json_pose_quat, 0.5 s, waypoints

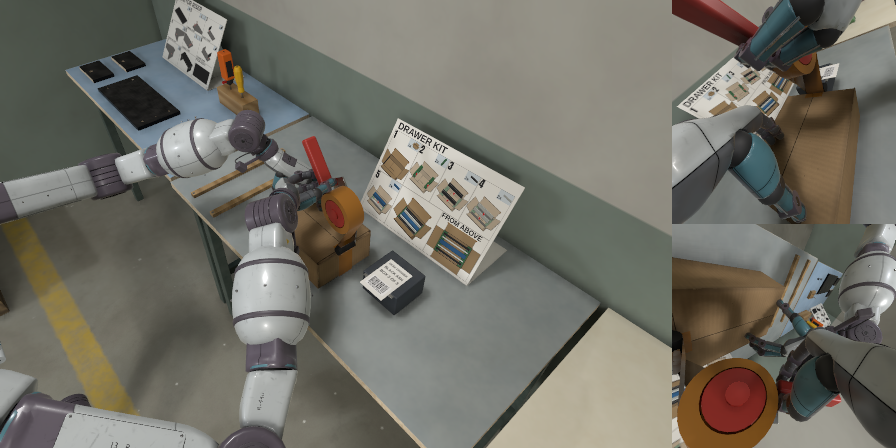R 885 -109 273, 99 1 -15, -6 94 -34, 17, tips 18 36 153, 30 69 153, 5 77 155. L 882 9 123, 2 -1 -100, -71 70 -2, 111, tips 21 7 154, 30 -124 154, 6 -125 154. Base. Camera 361 -809 1009, 44 55 -71, 78 -63 0
{"right": {"position": [0.885, -0.109, 0.273], "rotation": [0.645, -0.135, 0.745, -0.109], "gripper": 0.017, "thumb": [0.018, 0.036, 0.153], "index": [0.030, 0.069, 0.153], "middle": [0.005, 0.077, 0.155]}, "left": {"position": [0.882, 0.009, 0.123], "rotation": [0.008, -0.386, 0.922, -0.008], "gripper": 0.111, "thumb": [0.021, 0.007, 0.154], "index": [0.030, -0.124, 0.154], "middle": [0.006, -0.125, 0.154]}, "base": [0.000, 0.000, 0.000]}

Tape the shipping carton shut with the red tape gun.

{"right": {"position": [0.887, -0.094, 0.267], "rotation": [0.633, -0.175, 0.738, -0.155], "gripper": 0.002, "thumb": [0.039, 0.078, 0.136], "index": [0.029, 0.058, 0.149], "middle": [0.006, 0.057, 0.145]}, "left": {"position": [0.885, 0.010, 0.113], "rotation": [0.006, -0.389, 0.921, -0.010], "gripper": 0.096, "thumb": [0.022, -0.002, 0.155], "middle": [0.005, -0.123, 0.155]}}
